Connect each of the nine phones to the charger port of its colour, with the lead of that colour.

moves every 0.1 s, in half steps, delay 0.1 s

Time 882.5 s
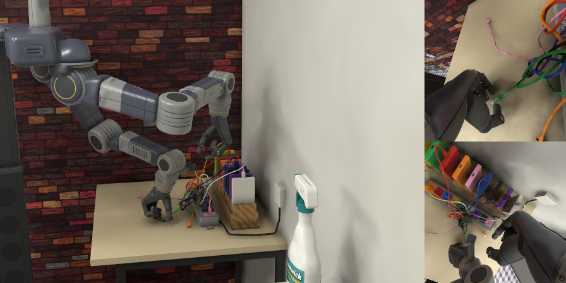C515 R492622681434575498575566510009t515529624i515564625m506544575r490540566l478539559e474573607 L457681682515598486570480432011t517471606i517434608m506456574r490460566l479461559e408616714

hold
L496500503
hold
hold
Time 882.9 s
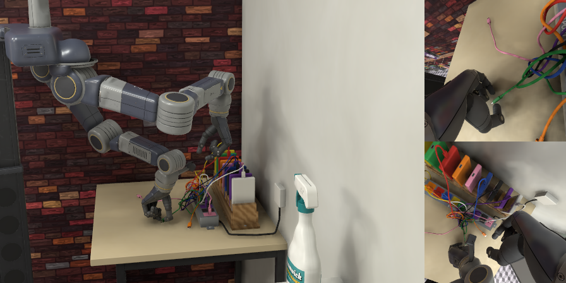C515 R492622681434575498575566510009t515529624i515564625m506544575r490540566l478539559e474573607 L457681683515598486570480432011t517471606i517435608m506456574r490460566l479461559e408616714

hold
L498500499499500511500t500495500i500505500
L499502497499498520500
L500502496499498520500
L497502496500500513500i500505500
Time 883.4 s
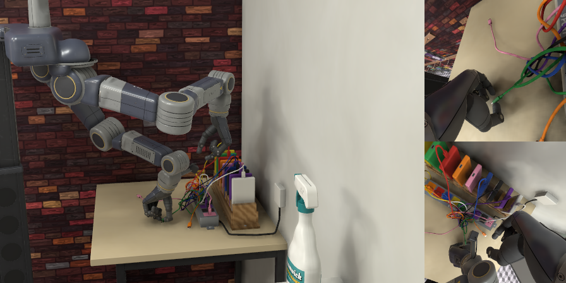C515 R492622681434575498575566510009t515529624i515564625m506544575r490540566l478539559e474573607 L457681683509599486572484432008t517469606i518437608m506456574r490460566l479461559e411613711

L496502498499500506500
Lt500499500i500504501
L496502503t500498500i500504501
R497498501 L496504503t500497500i500504501
